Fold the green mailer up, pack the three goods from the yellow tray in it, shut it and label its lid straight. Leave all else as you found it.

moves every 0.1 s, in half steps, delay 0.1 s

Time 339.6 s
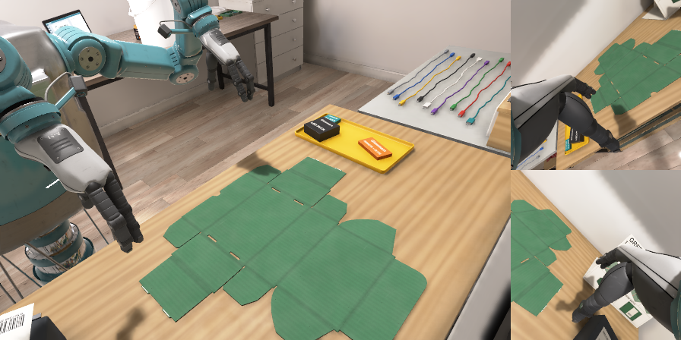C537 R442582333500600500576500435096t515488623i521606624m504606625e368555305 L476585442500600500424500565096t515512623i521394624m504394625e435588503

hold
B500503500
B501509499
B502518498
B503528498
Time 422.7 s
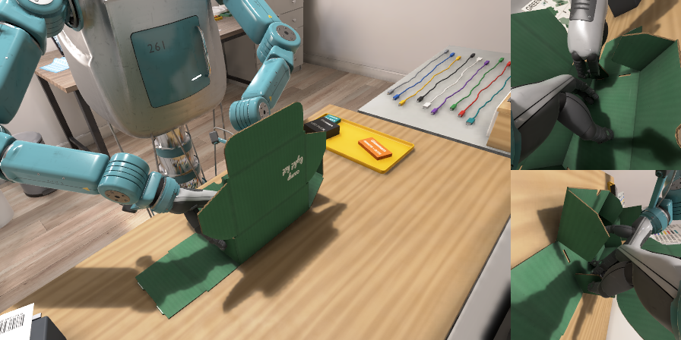C537 R474629362541582459572499570000t511538624i522551624m504551625e371570375 L486634382500600499502501600067t514495624i521413625m504413625e509572474

Rt505519493i499491496m500494497
hold
L506516506
L501474512e523486510
L497426520500500500500t501496500i500504500m500506500e541470513
L484392527492506497500t501484499i500511500m500510499
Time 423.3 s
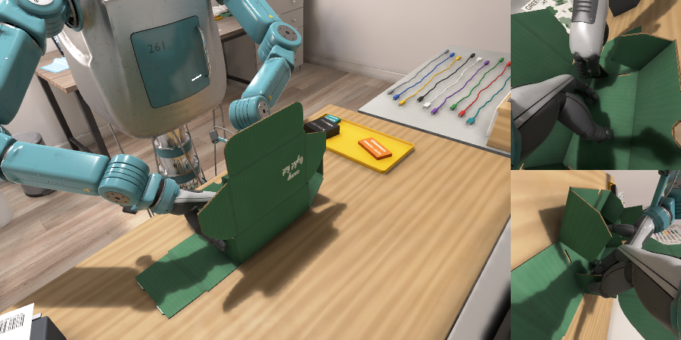C537 R474629362541582459572499570000t510538624i522551624m504551625e371570375 L486630384500600500502500600067t515494624i521412625m504412625e514569476

L471400540486512495500t502470496i499520498m500514498
R496524500 L452438555475524492500t500498500i500502500m500502500
R498524498 L439474570463534489500t500502501i500501500m500503501
R500524498 L430494579457538489500t499503502i501502501m500503501
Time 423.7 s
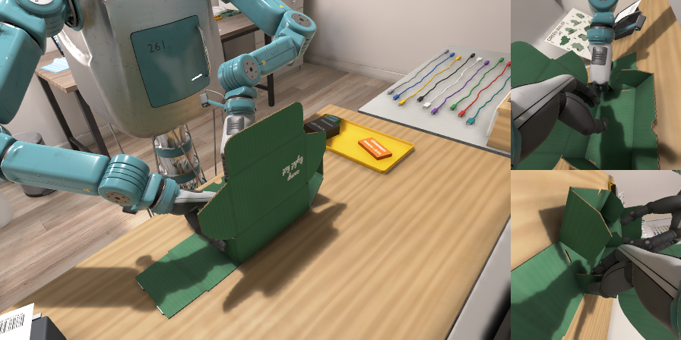C537 R474629362541582459572499570000t510538624i522551624m504551625e371570375 L478613394504599485515515598039t515477623i521425625m504422624e523570487

R502524496 L428500579455540489500t500498500i500504500e514550587
L430512575455540489500t500496500i500505500m500505500e503552588
L437528570459536489500t500497500i500504500m500505500e489554589
L456562547472524494500t501489498i500507499m500503499e475554572
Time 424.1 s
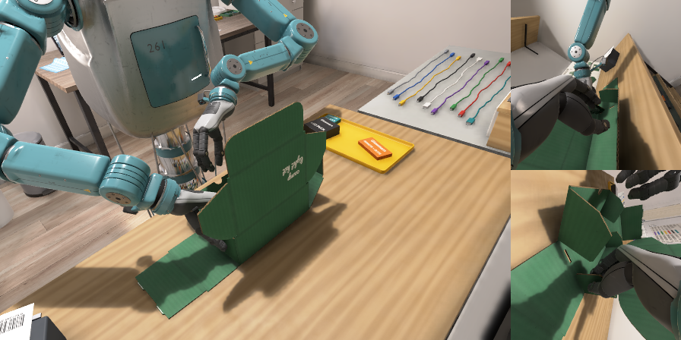C537 R474629362540582459572499570000t511538624i522550624m504551624e372570375 L463613409504588452543542580035t515478624i521428625m504427625e523581505

L482556521488512497500t500501500i500500501m500501500e479534541
R500522496 L498528504t500496499i500503500m500502500
Lt499504501i500498501m500500501
Lm500501501
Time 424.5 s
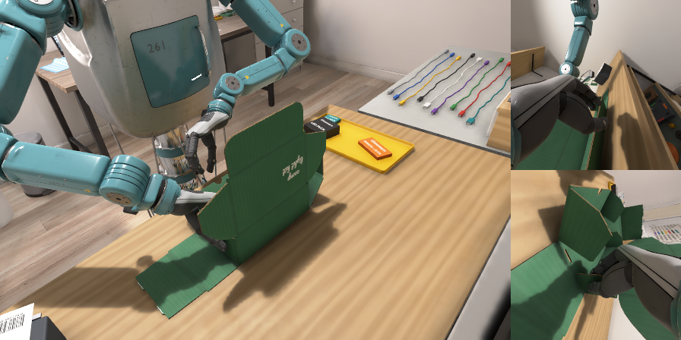C537 R474629362540582460572499570000t511538624i522550624m504551624e372570375 L459621413502583444550548572028t515474624i521432626m504430625e520586510

R502502498500500500500 Lt500502501i500499500
hold
hold
hold
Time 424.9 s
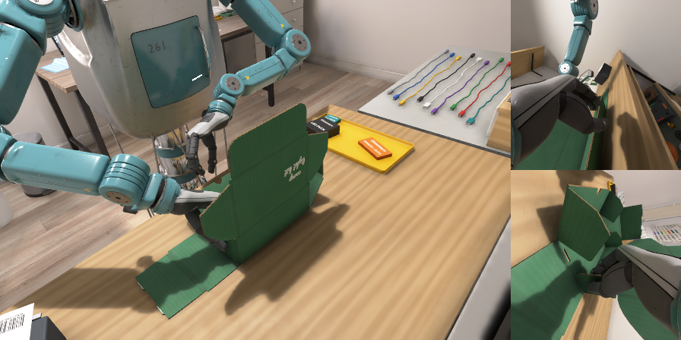C537 R474629362541582459572499570000t512538624i522551624m504551625e372570375 L459621413501583445550547573030t515476625i521431626m504431626e520586510

hold
R498520498502500504500 L500522500498500500500
R496532498502500506500 L498540502498502500500
R496532498 L496530502
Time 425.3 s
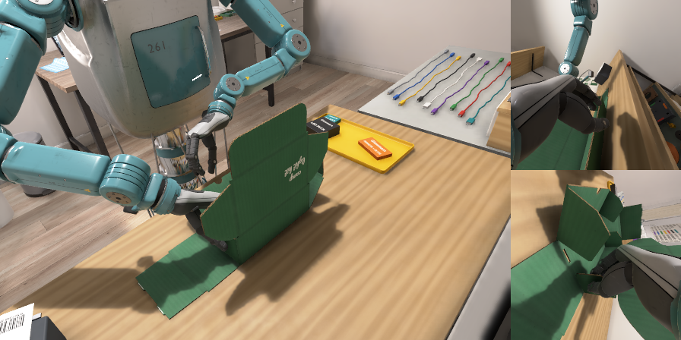C537 R474629362540582460572499570000t511538624i522550624m504551625e372570375 L459624413502583444550548572030t515476625i521431626m504431626e518588512

L500514498
L504518494
L506526494
L511518487
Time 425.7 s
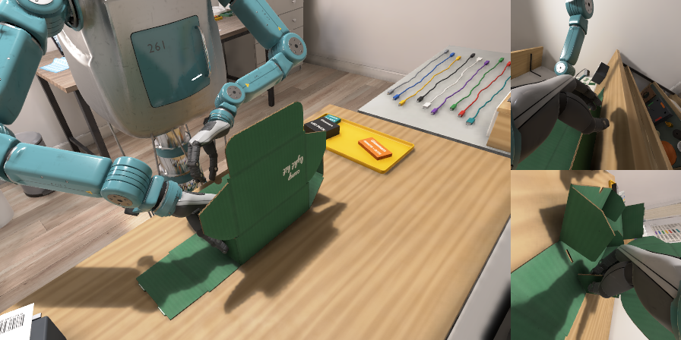C537 R474630362540582459572500570000t510538624i522550624m504551625e372570375 L459628413501583444551548572030t515476625i521431626m504431626e517589513

L518504479
L522490476
L522480476
L518476471
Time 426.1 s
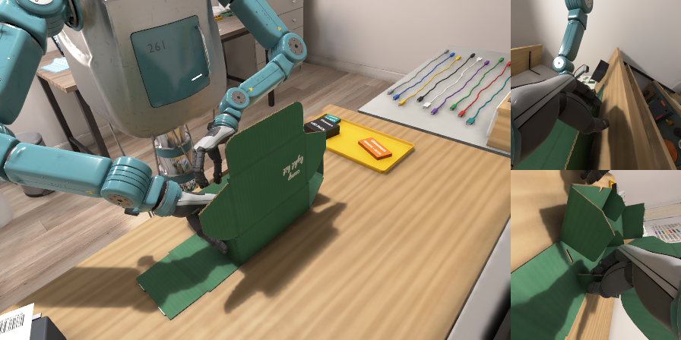C537 R474630362540582459572500570000t510538624i522550624m504551625e372570375 L463628409501583444551548572030t515476625i521431626m504431626e519586509

L516478467
L517482465m500499500
L517486463
L517494461m500498500
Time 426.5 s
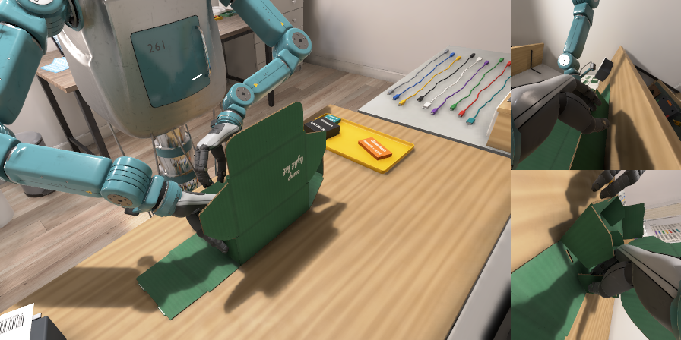C537 R474630361540582459572500570000t510538624i522550624m504551625e372570375 L466624403501583444551548572029t515476625i521431626m504432625e521582503

L517498461
L514502475m499497500
hold
Lm499496501
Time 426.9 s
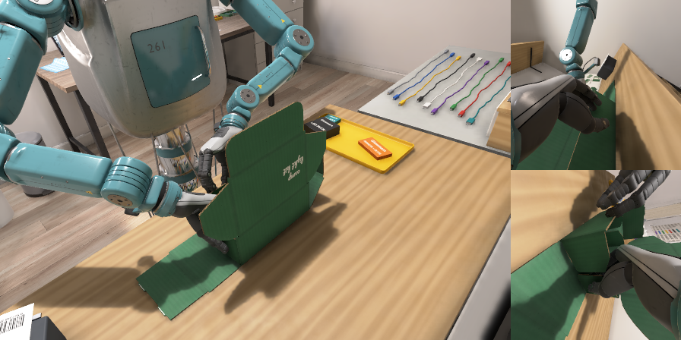C537 R474630361540582459572500569000t510538624i522550624m504551625e372570375 L468623397501583444551548571029t515476625i521431626m504432624e521580499

hold
R496524500502498504500
R494524502496498498500 L502502496m500496501
R494524504489500491500
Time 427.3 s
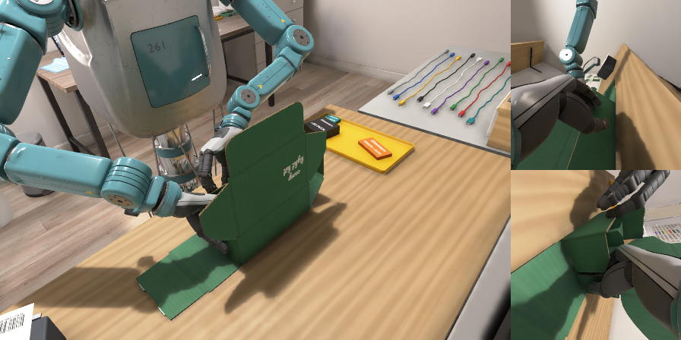C537 R474630361542581458571499570000t510538624i522550624m503551625e372570376 L468623397501583444551548571030t515476625i521431626m504432625e521580499

R492526503485500489500
R492526503485498489500 L504502496m499496501
R492524503485498489500 L504504496
R494524504485500489500
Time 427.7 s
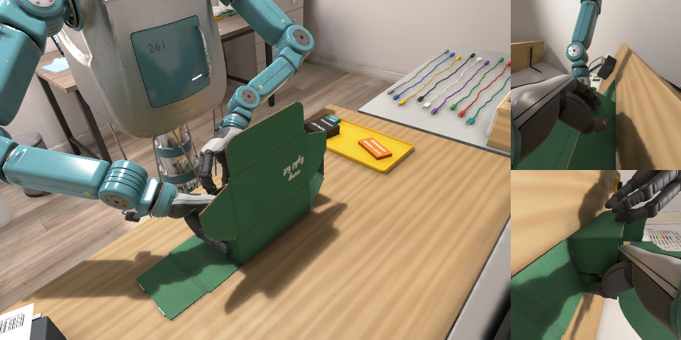C537 R474631361550570449571500570000t509538624i522550624m503551625e368572378 L469623397501583444551548571030t515476625i521431626m504430625e521580499

R494524504485500487500
R494522504487500487500
R494520502489500491500 Lm500498502
R496520500488498493500
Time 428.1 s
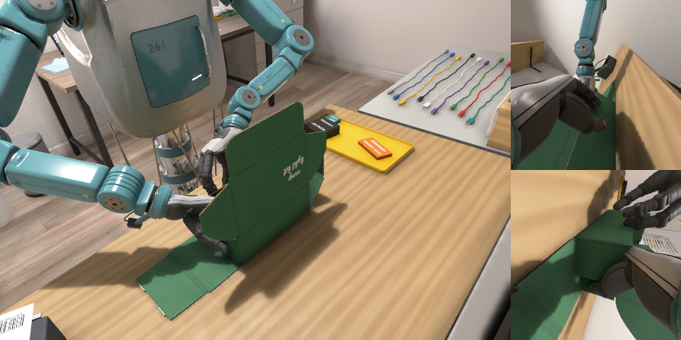C537 R474630361555561443572499569000t511538624i522550624m503552625e365575380 L469623397501583444551548571031t515476625i521431626m504429625e521580499

hold
L502504496m500499501
Lm500499500
R496522502492500495500
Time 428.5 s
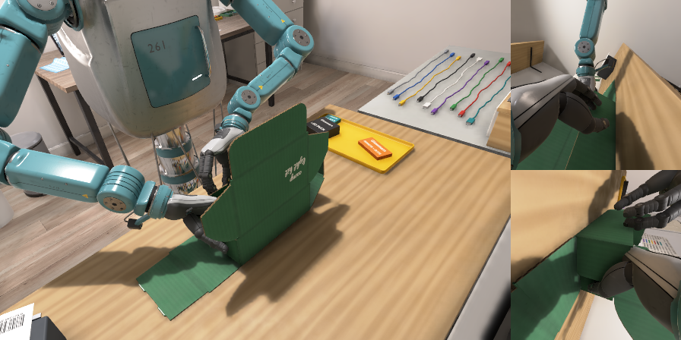C537 R474630361556560443572500570000t511538624i522550624m503551625e365574380 L469623397501583443551548571030t515476625i521431626m504430626e521581499

hold
Lm500499500
L502500504i500499500
L493490536504500504500m499499500
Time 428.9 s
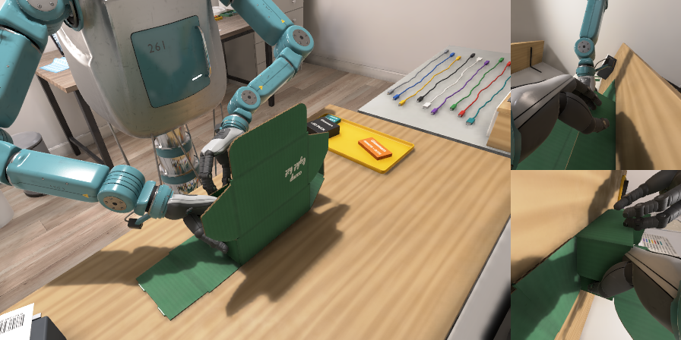C537 R474630361556560443572500569000t511538624i522550624m503551625e365575381 L469623397501583444551548571031t515476625i521431626m504429626e521581499

L489476567509502509500t500501500i500499500m499499500e535478537
L518468578517506513500i500499500
L557462572525508516500t500502500i500498500m500499500
L575462568527508518500
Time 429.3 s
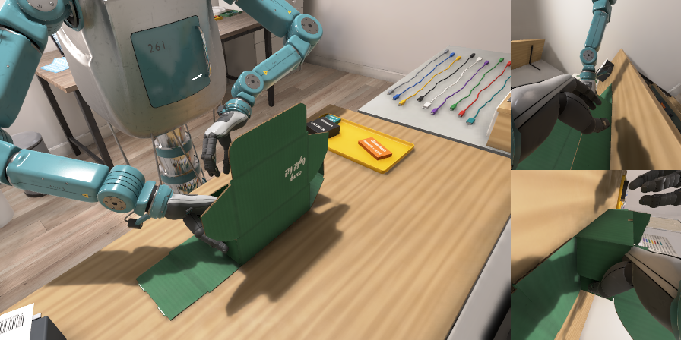C537 R474630361556560443572500570000t511538624i522550624m503551625e365575381 L473617412492588453549544575033t515477625i521429626m504428626e533569508

L579464568525506518500t500502500
L581472572519500515500t500504500i500497500m500497500
L583482574509494513500t500502500i500499500m500499500
L583492576501490510500t500506500i500495500m500495500
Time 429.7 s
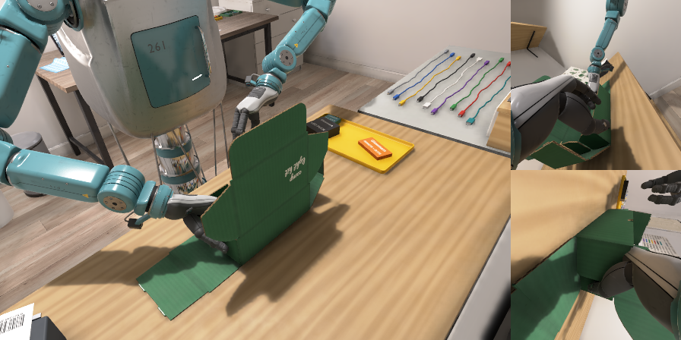C537 R474630361556560443572500570000t511538624i522550624m503551625e365575381 L489611428482592464545540580038t515480625i521427626m504426626e544548521

L585498570495488508500t500501500i500499500m500499500
L591500545492482505500t500506500i500494500m500494500
L597500513492476503500t500501500i500499500m500499500
L596502475490470503500t500506500i500494500m500494500
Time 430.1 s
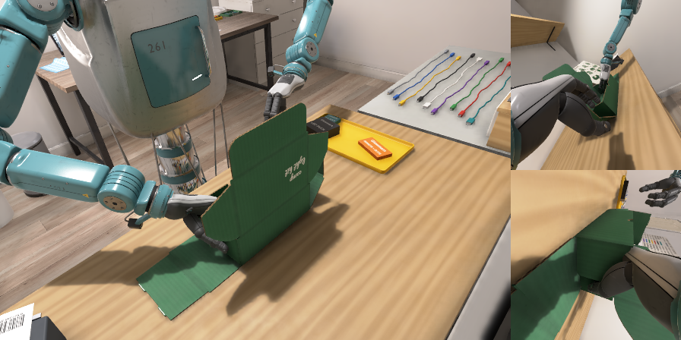C537 R474630361556560443572500570000t511538624i522550624m503551625e365575381 L509610438484589457532546583047t515484625i521422626m504422626e543545538

L586502448488466503500t500501500i500499500m501499500
L558502442488466503500t500506500i500495500m501495500
L532504444488466501500
L520506445488466501500e450608498
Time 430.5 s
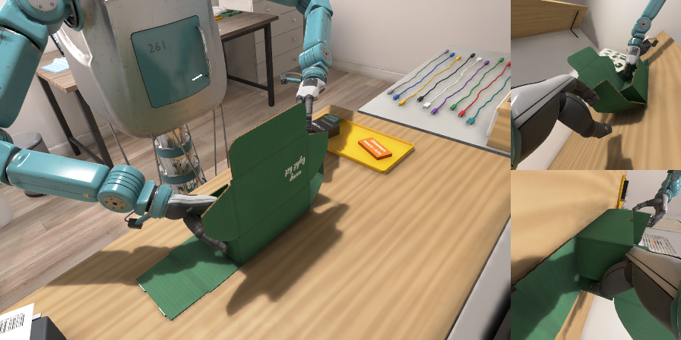C537 R474630361556560443572500570000t511538624i522550624m503551625e365575381 L522610427493584446511554583055t515488625i521418626m504418626e538561540

L517504463490476501500
L507500482494488500500
L502502496
hold
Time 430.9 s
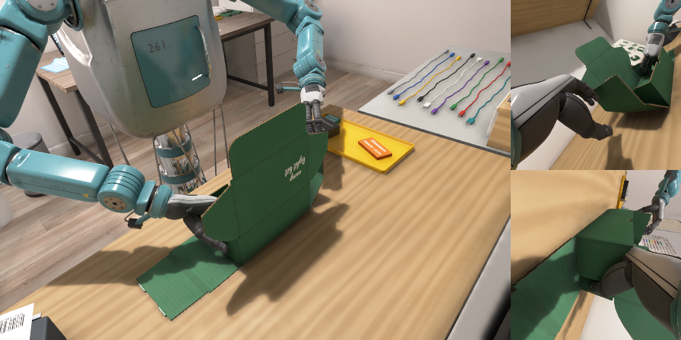C537 R474630361556560443572500570000t511538624i522550624m503551625e365575381 L524611422499582442502558582058t515490625i521417626m505417626e533570539

L498502498i500499500
L491502491500502500500
L481502483500504500500i500499500m500499500
L474504474500506500500
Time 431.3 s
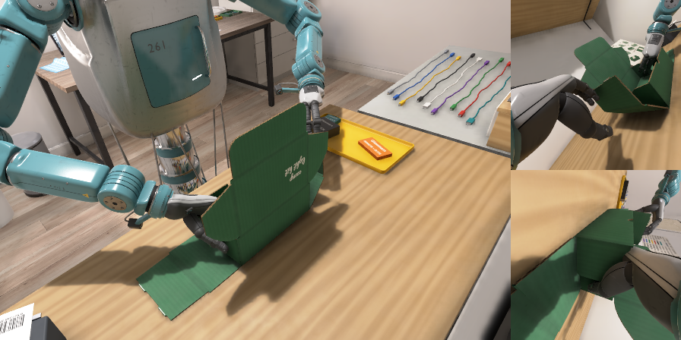C537 R474630361556560443572500570000t511538624i522550624m503551625e365575381 L522611421498582442503558581059t515490625i521417626m505417626e533571538

L472504470500506500500t500501500i500498500m500498500
L472504466500510500500
L472504466502514500500t500502500m500498500
L472506466502516500500
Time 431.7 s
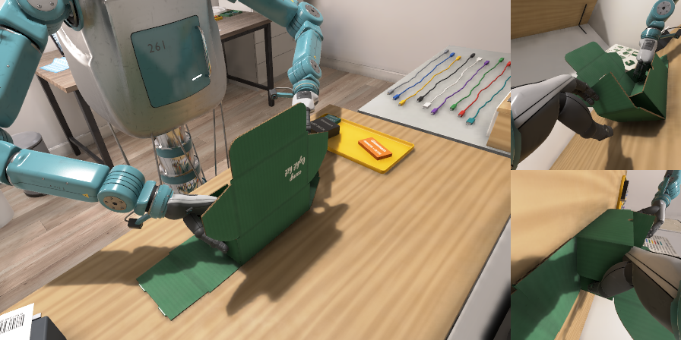C537 R474630361556560443572500570000t511538624i522550624m503551625e365575381 L516612414494582443509558581061t515491625i521415626m505415626e534571530

L472506466500516500500t501500500m500500499
L473508464502522500500
L475508464504528500500m500501500
L479508462504530498500t500498500i500501500m500501500
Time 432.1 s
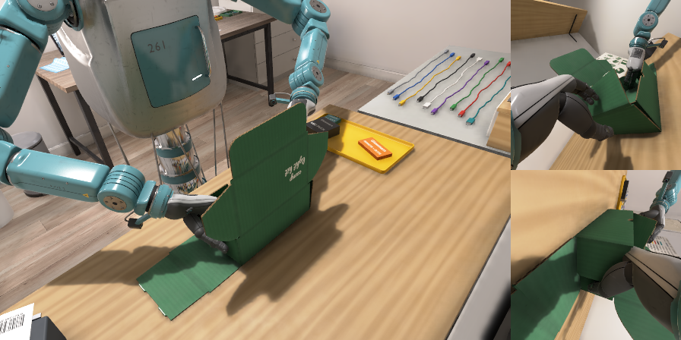C537 R474630361556560443572500570000t511538624i522550624m503551625e365575381 L510613407485582445522557579062t515491625i521415626m505415625e538563517

L479510464504530498500t500492500i500505500m500503500
L482510469512526495500t501483498i500511499m500506499
L486512477521520492500t501477497i500515499m500509499
L489514481527516488500t499502500i500501500m500502501
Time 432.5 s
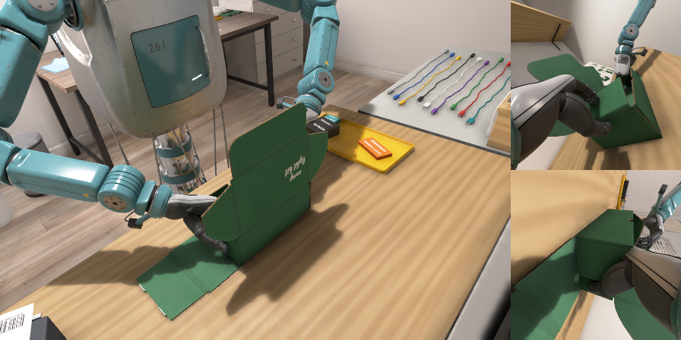C537 R474630361556560443572500570000t511538624i522550624m503551625e365575381 L505615401478587455539550578041t516478624i521424625m505421624e539549500

L491516485531512484500t499505501i500500501m500500501
L493524487531510484500t500503501i500500501m500499501
L500530494529508484500t501493499i500507499m500503499
L504522498519504489500t501491499
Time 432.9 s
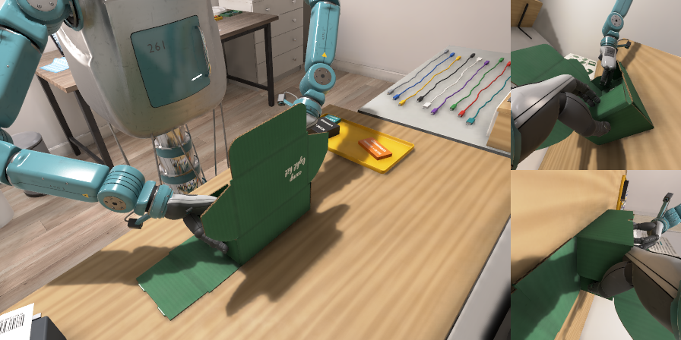C537 R474630361556560442572500569000t511538624i522550624m503551625e365575381 L505620400486596476549528582042t515480624i521425626m505422625e533534483

L502510500508502495500t501494499i500504499
Li500503499m500503500
L500502498t500497500i500503500
Lt500498500i500502500
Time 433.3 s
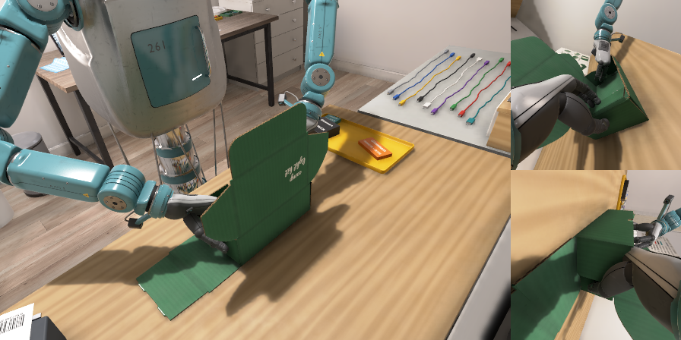C537 R474630361556560442572500569000t511538624i522550624m503551625e365575381 L505621400488597480551524583036t515477624i521429625m505424625e532532481

hold
L500504496500502496500t500496500i500503500m500503500
L500508494499506488500
L502510494499508482500t500495499i500504499
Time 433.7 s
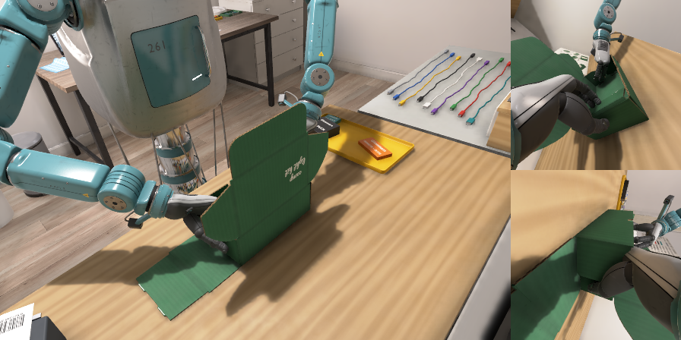C537 R474630361556560442572500569000t511538624i522550624m503551625e365575381 L505621400491598480553522582034t515476624i521430625m505426625e531532480

L502510494499510480500t500494499m500502500
L503514492496508478500i500503500m500502500
L504516494492506479500
L504520496489504481500t500494499i500503500m500502500
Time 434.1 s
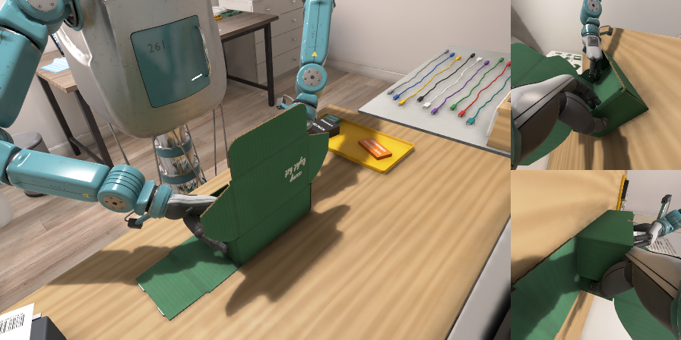C537 R474630361555560442572500569000t511538624i522551624m504551625e365575381 L507623399505597477561516578029t515474624i521432625m505428625e530532479

L504522496488504479500t500493498i500504499
L504520496488504479500t500492499i500505499m500503500
L504514498490502479500t500492498i500505499
L506512498490500477500t500492498i500505499m500503499
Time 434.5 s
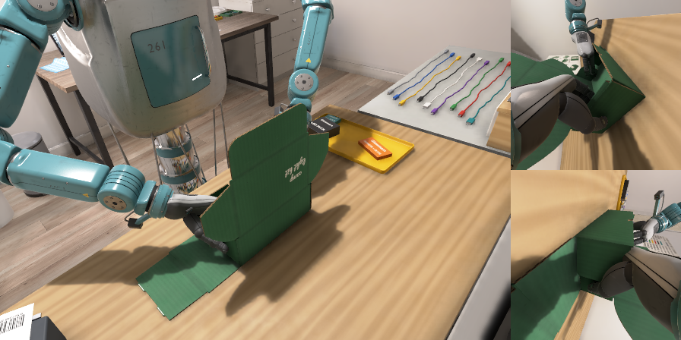C537 R474630361555560442572500569000t511538624i522551624m504551625e365575381 L508626399519593468565513575023t515470623i521434624m505431625e533538483

L508512497490500477500t500491498i499506499m500503499
L508512497490500477500t500491498i499507498
L508510499490500479500t501491498i499508498
L508508499489500481500t501490498i500510498m500502500
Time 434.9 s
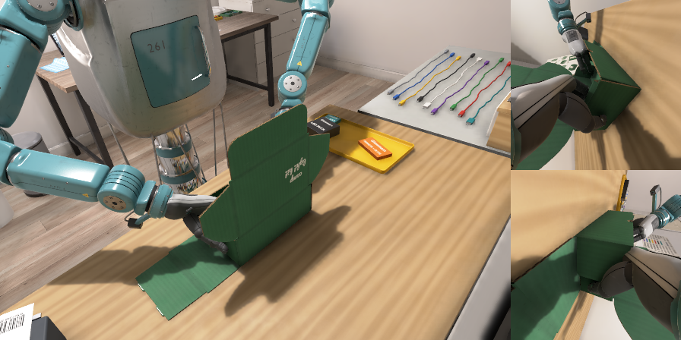C537 R474630361555560442572500569000t511538624i522551624m504551625e365576381 L509627399533586461567508574018t515467623i521435624m505433624e534543486

L508506499487500481500t501490497i500511497
L508504499488500479500t501489497i499512497m500503499
L508504499488500479500t501487496i499514496m500504499
L510504497489498485500
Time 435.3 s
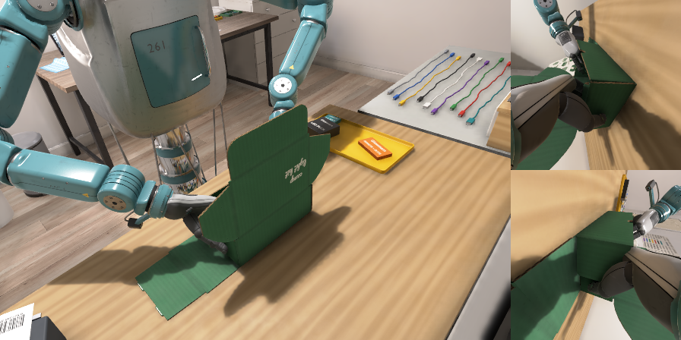C537 R474630361555560442572500569000t511538624i522551624m504551625e365576381 L509627399543577453569505573015t515465623i521435625m505435624e535549490

L510502499495498492500t501486496i499515496m500504499
R496522502 Lt501485495i499516495m500504499
Lt501484495i499517495m500505499
Lt502483494i499518494m500506498
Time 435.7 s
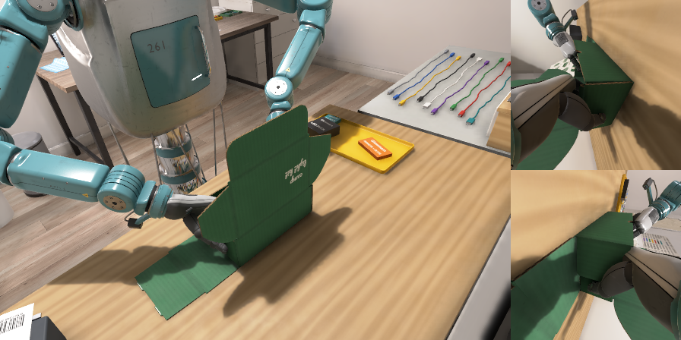C537 R474630361555560442572500569000t511538624i522551625m504551625e365576381 L509627399546574451569505572012t515464623i522436625m505436624e535551491

Lt502482493i499519494m500506498
L506500498t502481492m500506497
L502496498500500500500i498519493m500507497
L500496500t503480491i498519492
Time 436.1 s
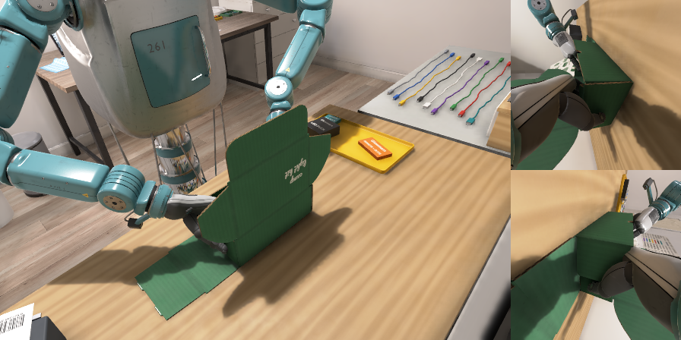C537 R474630361555560442572500569000t511538624i522551625m504551625e365576381 L509626399546574451569505572010t515463623i522438625m505438624e535551491

Lt503478491i498520492m500508497
Lt503482493i499518493m500506498
hold
Lt504478491i499520492m500507497
Lt504475489i498522491m500508496
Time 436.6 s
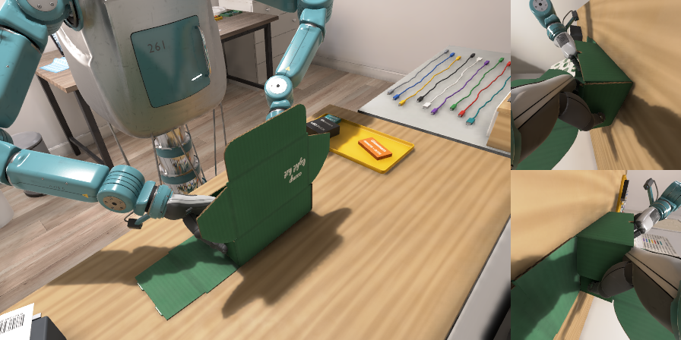C537 R474630361556560442572500569000t511538624i522551625m504551625e365575381 L509626399546574451569505572010t514463623i522438625m504438624e535550491

L502502498i498521492
L502508496t504482493i499516494m500506497
L504514494500502500500t504489497i502511497m501504499
L507518492m501503499
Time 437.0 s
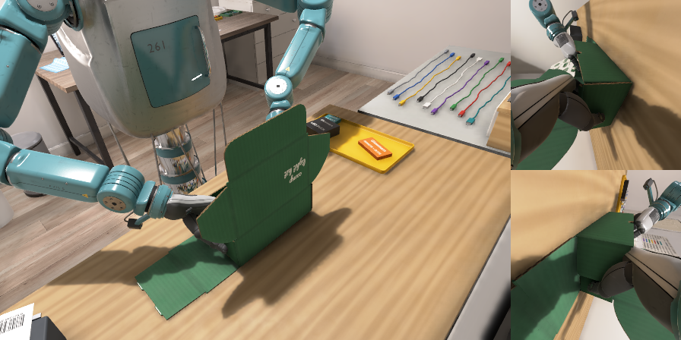C537 R474630361556560442572500569000t512538624i522551625m504551625e365575381 L509627399546574451569505572009t514463623i520439625m504438624e535551491

L507520492t502490497i500510497
L506526494t502491497i499509497m500501499
L509530493500502500500i499506497
L507530492t503492498i499506498e492516493
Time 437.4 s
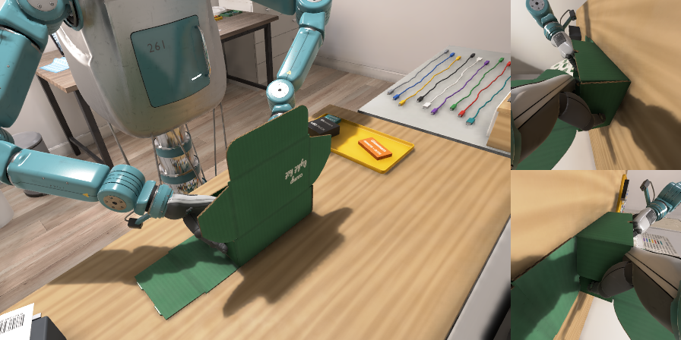C537 R474630361555560442572500569000t512538624i522551625m504551625e365576381 L510629398545574450570505571009t514464623i521441625m505439623e534554491

L506530494t504493498m500500501e491514491
L506528494i500506499e490516495
L506532494502502498500t502492498i500504499m500499501e490524499
L506534496
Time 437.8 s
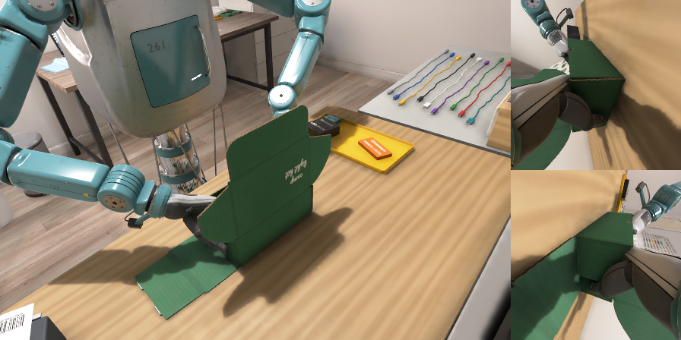C537 R474630361555560442572500569000t512538624i522551625m504551625e365576381 L510632397545574450570506571009t514465623i521443624m505439624e533554489

Lt502492498
hold
hold
L504514498498502498500t502494498
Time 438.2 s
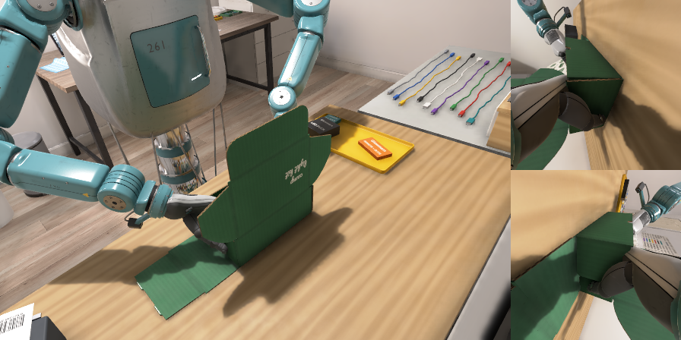C537 R474630361555560442572500569000t512538624i522551625m504551625e365576381 L510632397545576452570504571009t513466624i520445623m505438624e532554488

L502504498498500500500t501498500
L500502498t500501500i500500499
L498498502496502500500t500502500i500499500m500498500
L485476515t500502500i500498500m500497500
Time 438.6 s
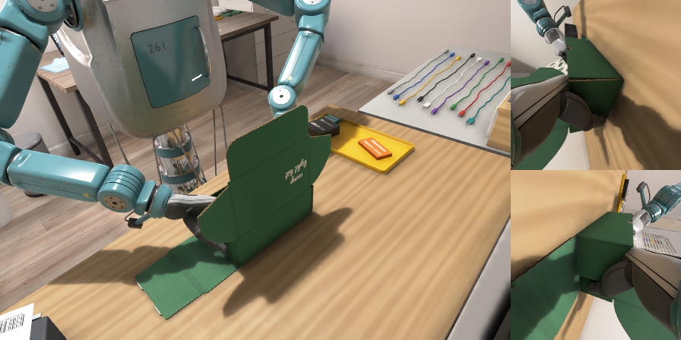C537 R474630361555560442572500569000t512538624i522551625m504551625e365576381 L510632397545576453569504572010t513466624i521444623m505438624e533553489

L470452530t500500499i500501500m500499500
L461438533502500504500t500503500i500498500m500497500
L462436527505496508500t500504500i500496500
L467444506515488519500t501511501i500488502m500491501e500428476
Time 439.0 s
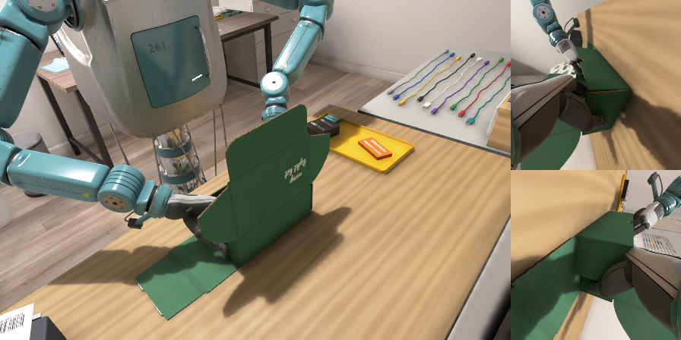C537 R474630361556560442572500569000t512538624i522551625m504551625e365576381 L504622403544577453569505572015t513469623i521442623m505435624e537544491

L475458486524482530500t502506501i500493502m500497501
L480468468529480536500t503510500i500490501m500493501
L487476463529478538500t502504500i500496500m500498500
L493480463528480534500t501506500i500491500m500492500e462438449
